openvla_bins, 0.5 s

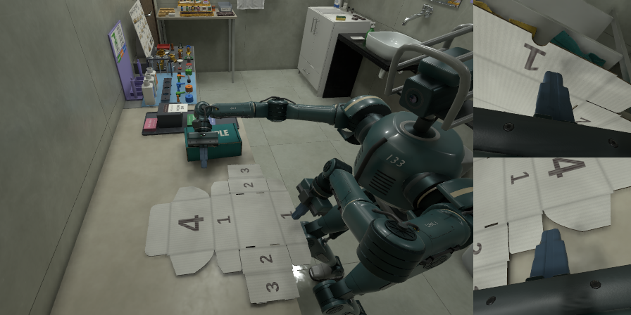R -119 27 964, 6 98 -20, -99 4 -9, 0. L 193 187 849, -42 71 57, 32 70 -64, 0. Base. Camera 1525, 2 -76 -65

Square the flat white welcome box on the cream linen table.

118 126 128 116 128 126 0 124 125 132 129 122 133 0 128 128 128
